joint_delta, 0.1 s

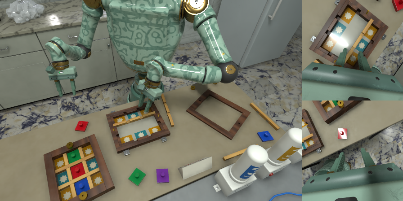R joints 15 21 -2 125 80 -134 -137, 440 -259 133, 39 16 -91, 42 -91 2, 50. L joints 54 41 -78 128 67 -97 -98, 383 100 89, 33 -20 -92, -50 -86 0, 34. Torso joints 359. Base. Camera 919 288 761, -65 -18 -74, -28 96 1

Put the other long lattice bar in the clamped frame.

L489510496528508437631500 B500500500
